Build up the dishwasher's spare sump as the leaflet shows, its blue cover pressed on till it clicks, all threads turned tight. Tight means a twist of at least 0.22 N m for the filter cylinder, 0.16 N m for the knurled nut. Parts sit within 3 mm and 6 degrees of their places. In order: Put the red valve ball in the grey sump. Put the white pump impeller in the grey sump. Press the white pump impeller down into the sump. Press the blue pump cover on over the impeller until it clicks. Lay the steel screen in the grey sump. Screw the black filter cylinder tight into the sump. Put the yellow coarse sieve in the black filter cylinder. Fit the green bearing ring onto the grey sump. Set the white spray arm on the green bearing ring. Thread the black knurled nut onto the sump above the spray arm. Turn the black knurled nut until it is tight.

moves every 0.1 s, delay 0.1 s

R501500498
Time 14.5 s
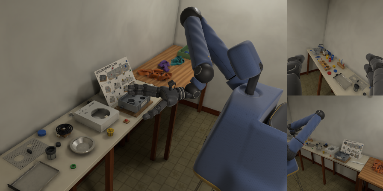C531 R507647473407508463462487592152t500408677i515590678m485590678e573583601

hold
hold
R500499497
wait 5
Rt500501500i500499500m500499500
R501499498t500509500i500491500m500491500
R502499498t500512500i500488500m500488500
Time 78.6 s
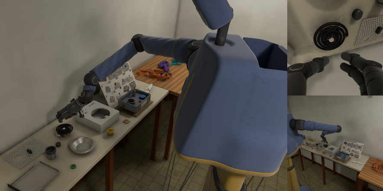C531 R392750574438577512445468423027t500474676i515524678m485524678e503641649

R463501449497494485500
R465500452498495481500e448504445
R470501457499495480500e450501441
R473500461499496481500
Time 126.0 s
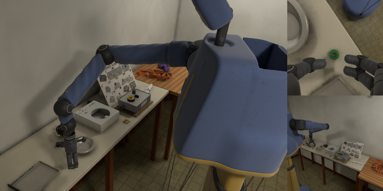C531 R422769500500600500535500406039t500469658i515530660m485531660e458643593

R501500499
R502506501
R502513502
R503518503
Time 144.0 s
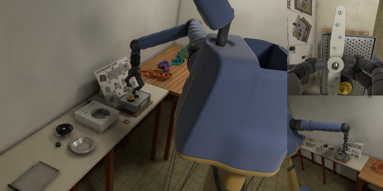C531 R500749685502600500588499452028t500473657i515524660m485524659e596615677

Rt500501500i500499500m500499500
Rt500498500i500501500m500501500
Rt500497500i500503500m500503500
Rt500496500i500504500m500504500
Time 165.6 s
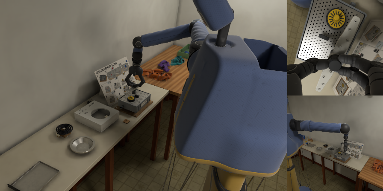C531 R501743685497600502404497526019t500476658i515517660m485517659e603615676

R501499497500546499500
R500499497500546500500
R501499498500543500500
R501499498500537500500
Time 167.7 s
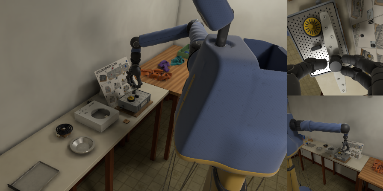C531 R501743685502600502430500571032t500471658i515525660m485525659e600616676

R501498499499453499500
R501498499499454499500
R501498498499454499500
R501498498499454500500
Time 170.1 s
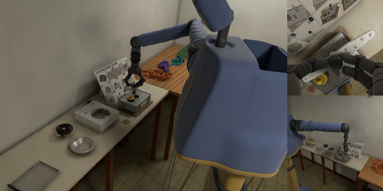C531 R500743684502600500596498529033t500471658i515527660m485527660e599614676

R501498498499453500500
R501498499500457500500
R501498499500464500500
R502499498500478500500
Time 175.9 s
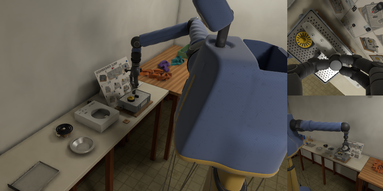C531 R501743685501600500475500597020t500477658i515519660m485520660e599612676

R501499498500485500500t500496500i500503500m500503500
R500499499500475499500t500495500i500504500m500504500
R500498499500464499500i500507499m500506499
R501498499500456500500i500505500m500504500
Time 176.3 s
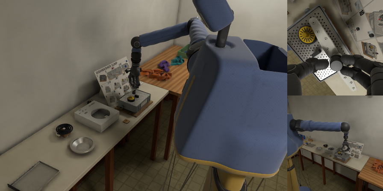C531 R501743684501600500454501589027t500474658i515523660m485523661e599612676

R502498499500452500500i500503500m500502500
R502498499500452500500
R501498499500452500500
R500498499500452499500
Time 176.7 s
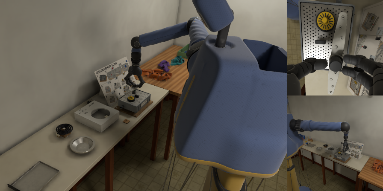C531 R501743684501600500408501539033t500471658i515527660m485527660e599612676

R500498499500451499500
R501498499500452499500
R501498499500452500500
R501498499499452500500
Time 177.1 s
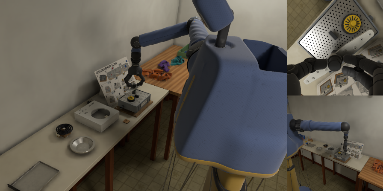C531 R501743685501600500405501468034t500471658i515527660m485527660e599612677

R501498499500452499500
R500498499500452499500
R500499499500452500500
R501499499500451500500
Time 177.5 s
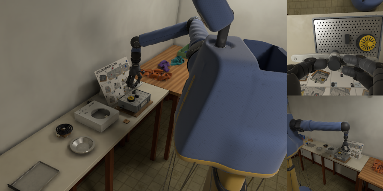C531 R501743685501600500450501413034t500471658i515527660m485527660e598611677

R501498498500451499500
R501497498500452499500e498505501
R500498499499452500500
R500498499499452500500
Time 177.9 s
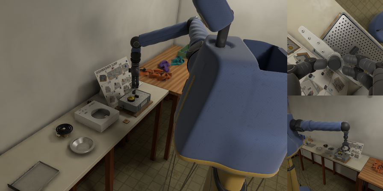C531 R501743685501600501521500402034t500471658i515527660m485527660e598611677

R501498499500452499500
R501498498500451500500
R501499498500451500500
R501499498500452500500
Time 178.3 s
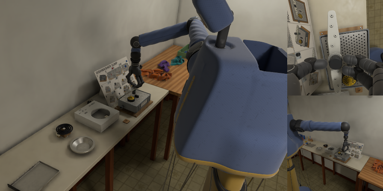C531 R500743685501600500581499442034t500471658i515527660m485527660e598611677

R500498498500452500500
R501498499500452499500
R502498499500452499500
R501498498499452500500
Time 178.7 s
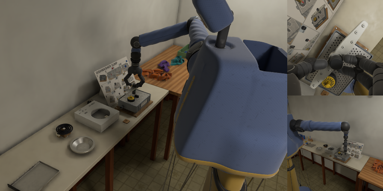C531 R500743684501600500599499510034t500471658i515527660m485527660e598611677

R501498498499452500500
R501498499500451500500
R501498499500453500500
R501498498500460499500
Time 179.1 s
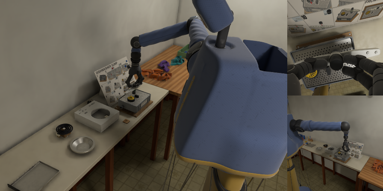C531 R501743684501600500567499574034t500471658i515527660m485527660e598611677

R501498498500469499500
R501499499500484500500
hold
hold
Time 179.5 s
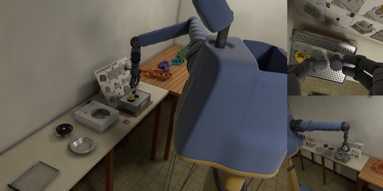C531 R501743684501600500527499596034t500471658i515527660m485527660e598611677

Rt500503501i500498500m500498500
Rt500506501i500495500m500495500
Rt500506500m500495500
Ri500495500m500495500
Rt500502500i500495500m500495500
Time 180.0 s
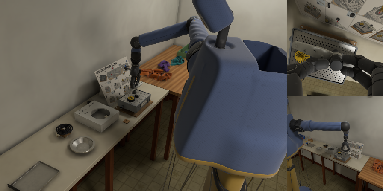C531 R501743684501600500527499596025t500476659i515524660m485524660e598610677

Rt500498500i500495500m500495500
Rt500498499i500499499m500499499
R501498498t500502498i500498498m500497498
Rt500506497i500496497m500495497
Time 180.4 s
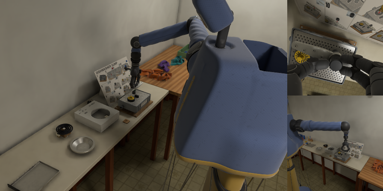C531 R501743684501600500527500596022t500476658i515521660m485521660e598610677

Rt500508497i500494497m500494497
Rt500507497i500492497m500492497
R501497498500510500500
R500497498500523500500
R500498499500535500500
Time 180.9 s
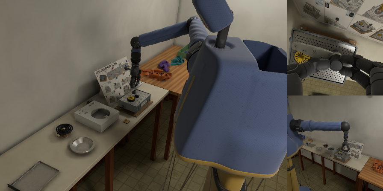C531 R501743684501600500533499594019t500478658i515520660m485520660e598610677

R500498499500544501500
R500498499501547501500
R500498499500548500500
R500498499500548500500
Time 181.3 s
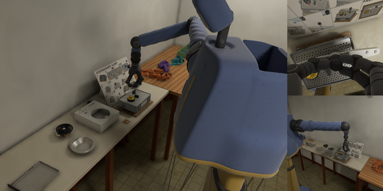C531 R500743685501600500581499559019t500478658i515520660m485520660e598610677

R500498499500549500500
R500498499501549501500
R501498500501548501500
R501498500500548500500
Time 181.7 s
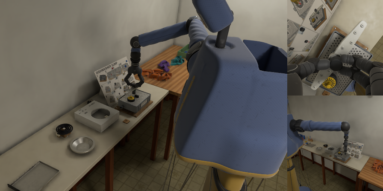C531 R500743685501600499599498489019t500478658i515520660m485520660e598611677

R501498500500548500500
R501498500501548501500
R501498500501548501500
R502498500500548500500
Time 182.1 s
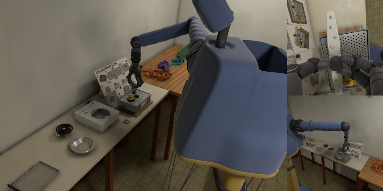C531 R501743685501600499567499426019t500478658i515520660m485520660e598610677

R502498499500549500500
R502498499501549500500
R502498499501547501500
R502498499500547501500e501503500
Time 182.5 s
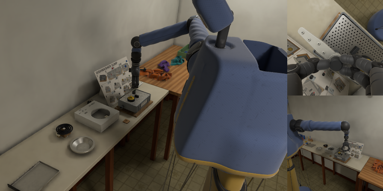C531 R501743685501600499501499400019t500478658i515520660m485520660e598610676

R502498499500546500500
R502498499500546500500
R502498498501547500500
R502498498501547500500
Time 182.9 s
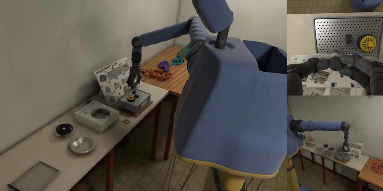C531 R501743685500600499437499423019t500478658i515520660m485520660e599610676

R502498498500547500500
R502498498500546500500
R502498498500546500500
R501498498500546500500
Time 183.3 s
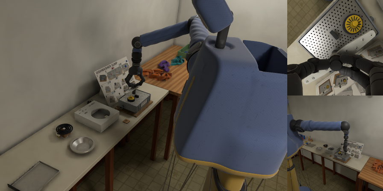C531 R501743685500600500402500482019t500478658i515520660m485520660e599609676

R501498498501546500500
R501498497501547500500
R501498497500547500500
R501498498500546500500
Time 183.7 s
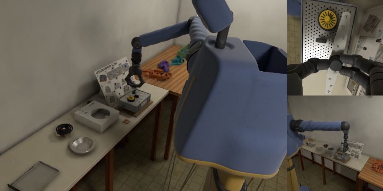C531 R501743685500600501409500542019t500478658i515520660m485520660e599610676

R501498498500544500500
R501498498500539500500
R501498498500530500500
R501498498500515500500
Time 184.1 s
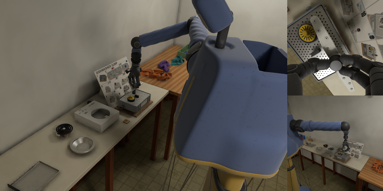C531 R501743684501600501455500589019t500478658i515520660m485520660e599610676

hold
hold
Rt500506498i500494497m500494497
R502498498500499500500t500502499i500497499m500497499
R502498498500497500500t500499500i500501500m500501500
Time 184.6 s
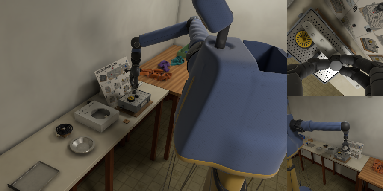C531 R501743684501600501474500597019t500478658i515520660m485520660e598610676

R501498498500494500500t500498500i500502500m500502500
R501498498500486500500t500497500i500503500m500503500
R501498499500476500500t500496500i500504500m500504500
R501498499500464500500t500496500i500505500m500506499e499505501
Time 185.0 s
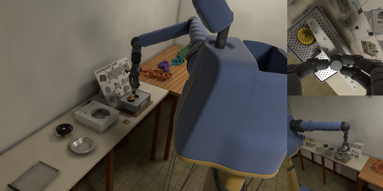C531 R501743684501600501459500591025t500475658i515522660m485522661e599610676

R501498499499456499500
R500498499499454500500t500498501
R501498499500454500500m500501500
R501497499500453500500
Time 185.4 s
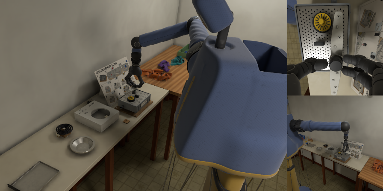C531 R501743684500600500413501548033t500472658i515527660m485527660e599611676

R501498499500453499500
R501499499500453499500
R501499499500453500500
R501498499500453500500
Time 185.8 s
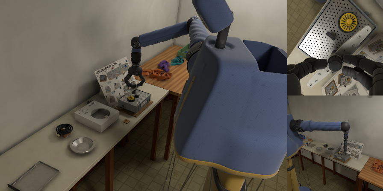C531 R501743684501600500402501480033t500471659i515527660m485527660e598611676

R501497499500453500500
R500498499500453500500
R500498499500453500500
R500499499500453500500
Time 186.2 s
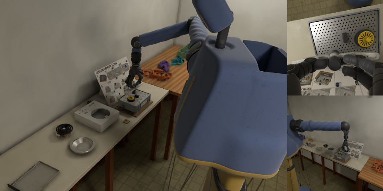C531 R501743685501600500439500421033t500471659i515527660m485527660e599610676

R501498499500453500500
R501498499500453500500
R501498498500457500500e498506501
R500498498500464500500
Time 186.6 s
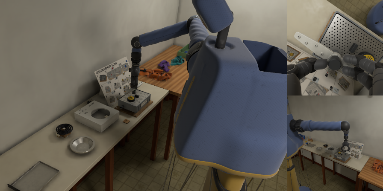C531 R501743685501600499505499400033t500471659i515527660m485527660e598609676

R500498499501475500500
R502499499501489500500
hold
hold
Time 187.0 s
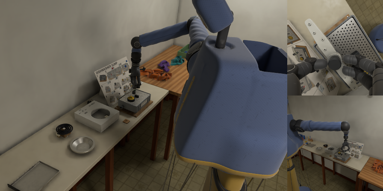C531 R501743685500600500534500406033t500471659i515527660m485527660e599610676

Rt500506500i500495500m500495500
hold
Ri500495500m500495500
Rt500498500i500495500m500495500
Rt500498499i500495500m500495500
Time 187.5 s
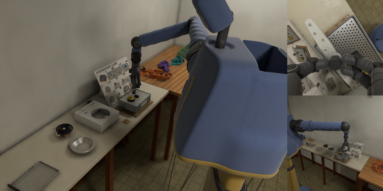C531 R501743685500600500534500406026t500475659i515523660m485524660e599610676

Ri500495500m500495500
Ri500495500m500495500
Ri500500499m500495500
Rm500495500
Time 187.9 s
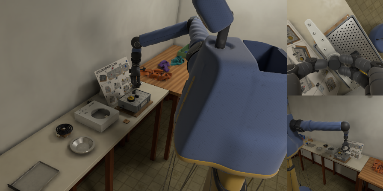C531 R501743684500600500534500406022t500472659i515518661m485517660e599610676

Rt500507498i500495497m500497498
Rt500515494i500488495m500492495
Rt500515493i500487495m500491494
R500498499500503500500t500515492i500486493m500489493
R500498499500515500500t500516492i500485493m500487493
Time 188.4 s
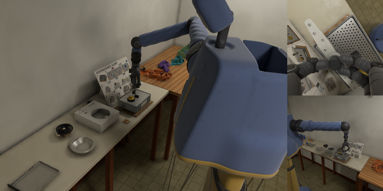C531 R501743685500600500534500406019t500475658i515518660m485516660e599610676

R500498499500528500500t500517491i500484492m500486492
R500498499500539500500t500519490i500482491m500485491
R500498500501545500500t500521488i500480490m500482489
R500498500501547500500t500522488
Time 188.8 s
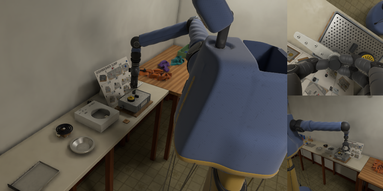C531 R501743685501600499488499401019t500476658i515518660m485516660e598611677

R500498500501547500500i500480489
R501498500501548500500
R501498500501548500500
R501498500501547500500
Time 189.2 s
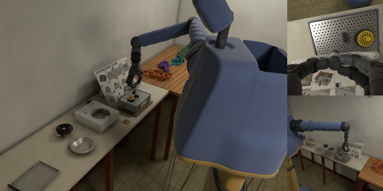C531 R501743685501600498432499427019t500476658i515518660m485516660e598611677

R501498500501546499500
R501498500500543499500
R501498500500538499500
R501498500501533499500
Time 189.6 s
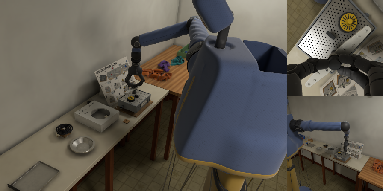C531 R501743685500600497400500492019t500476658i515517660m485517660e598610676

R501498501501528499500
R501498502501524499500i500483490m500479487
R502498503500520499500
R502498503500516499500
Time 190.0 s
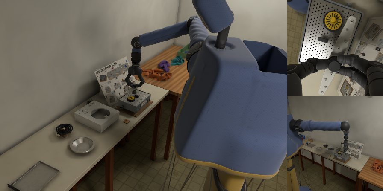C531 R500743684500600498405500530018t500476658i515513660m485519661e599610676

R503497504500510499500i500487492m500477487
R503497504
R503497504500502499500t500522487i500488491m500479489
hold
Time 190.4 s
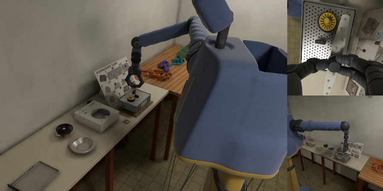C531 R500744684499600498409500541016t500476659i515511659m485519660e599610676

hold
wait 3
R504494504t500512494i500494496m500489495
R504490504t500499500i500499500m500499500
R504484504t500498500i500501500m500501500e502502500
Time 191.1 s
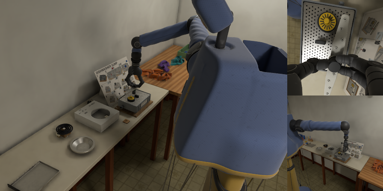C531 R500743684499600498409500541017t500476659i515511660m485520661e599610676

R504477503t500497499i500502498m500502499
R506472500502500501500t500497499i500503497m500503499
R507471492504500502500t500493500i500509496m500507500
R508463485510500506500t500488503i500518493m500515501
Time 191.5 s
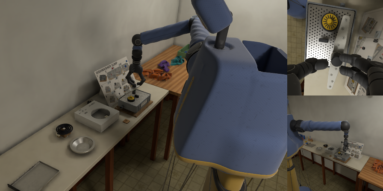C531 R503738684500600499409501541027t500472658i515522668m485522661e602608676

R511458477515499510500t500487510i500521500m500518508e535470492
R517471470517499510500t500491508i500517507e533477492
R516476471517500510500t500495505i500507507m500507506
R514481475515500509500
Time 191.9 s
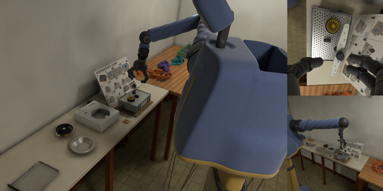C531 R507723675488597522410480539060t500459667i515542667m485540668e614598673

R512484478513500507500
R510486482510500506500i500499501
R508488485508500505500
R505492490
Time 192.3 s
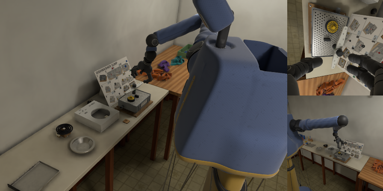C531 R511717667478589539413464534060t500458667i515541669m485541669e620592670

R502496496502500500500
R501498498
R501499499500500500500
hold
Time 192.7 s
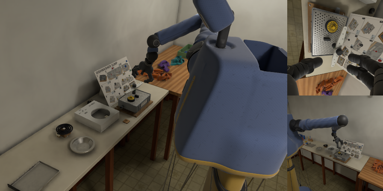C531 R512716665477588542414462533060t500458667i515541669m485541669e620592670

hold
hold
hold
hold
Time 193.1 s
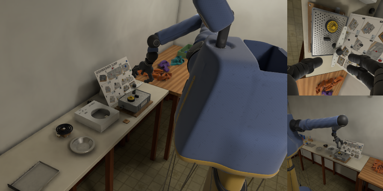C531 R512716666477588542414462533060t500458667i515541669m485541669e621591670

hold
hold
hold
hold
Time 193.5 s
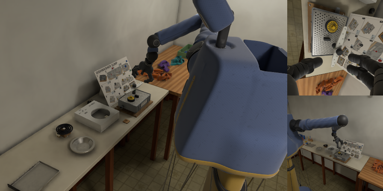C531 R512716666477588542414462533060t500458667i515541669m485541669e621591670

done
